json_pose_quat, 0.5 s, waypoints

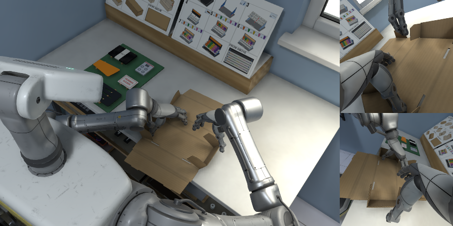R 563 -100 876, -20 -3 -98, 37 92 -11, 104, tips 8 -15 130, 25 119 131, 7 120 131, -11 119 128. L 574 74 791, -2 -6 -100, -89 46 -1, 104, tips 8 20 127, 25 -123 128, 6 -124 128, -12 -124 125. Base. Camera -95 -352 1854, 54 34 -77, 55 -84 1
{"right": {"position": [0.563, -0.100, 0.876], "rotation": [0.098, -0.192, -0.976, 0.035], "gripper": 0.104, "thumb": [0.008, -0.015, 0.130], "index": [0.025, 0.119, 0.131], "middle": [0.007, 0.120, 0.131], "ring": [-0.011, 0.119, 0.128]}, "left": {"position": [0.574, 0.074, 0.791], "rotation": [0.022, 0.518, -0.855, 0.022], "gripper": 0.104, "thumb": [0.008, 0.020, 0.127], "index": [0.025, -0.123, 0.128], "middle": [0.006, -0.124, 0.128], "ring": [-0.012, -0.124, 0.125]}, "base": [0.000, 0.000, 0.000]}

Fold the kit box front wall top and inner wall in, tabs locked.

{"right": {"position": [0.569, -0.102, 0.857], "rotation": [0.063, -0.041, -0.996, -0.053], "thumb": [0.008, -0.010, 0.132], "index": [0.025, 0.115, 0.133], "middle": [0.007, 0.115, 0.133], "ring": [-0.011, 0.117, 0.129]}, "left": {"position": [0.574, 0.074, 0.789], "rotation": [0.027, 0.518, -0.855, 0.017], "thumb": [0.008, 0.020, 0.128], "middle": [0.006, -0.124, 0.129], "ring": [-0.012, -0.124, 0.126]}}
